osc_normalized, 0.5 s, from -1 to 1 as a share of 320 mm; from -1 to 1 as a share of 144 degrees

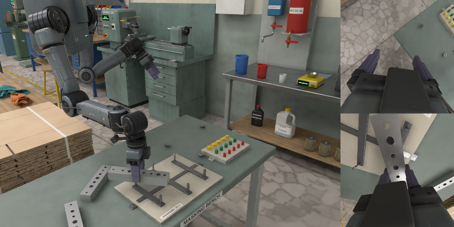R 435 -551 915, 0 0 -100, -14 -99 0, 42. L 429 203 1085, 57 1 -83, 0 -100 0, 94. Base. Camera 613 -1413 1526, -6 92 -39, 100 6 -2

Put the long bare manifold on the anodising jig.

[0.296, 0.207, -0.002, 0.000, 0.000, -0.213, 0.38, 0.000, 0.000, 0.000, 0.000, 0.000, 0.000, -1.00, 0.000, 0.000, 0.000]
